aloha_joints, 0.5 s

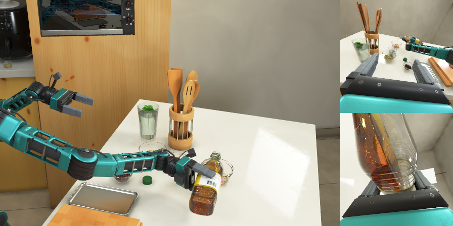R joints 40 70 -50 56 -11 -73 -160, 391 -826 1007, -3 -100 -4, -10 -3 99, 77. L joints 51 -6 -60 103 -150 47 18, 394 -261 1113, 34 -93 -17, -94 -34 0, 94. Torso joints 205. Camera -664 -1375 1877, 73 50 -46, 58 -82 3
[0.893, -0.097, -1.055, 1.804, -2.613, 0.824, 0.316, 1.00, 0.705, 1.225, -0.867, 0.971, -0.188, -1.271, -2.792, 0.82, 0.205]

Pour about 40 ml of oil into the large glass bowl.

[0.892, -0.095, -1.055, 1.809, -2.613, 0.825, 0.316, 1.00, 0.693, 1.227, -0.848, 0.981, -0.172, -1.267, -2.734, 0.72, 0.205]
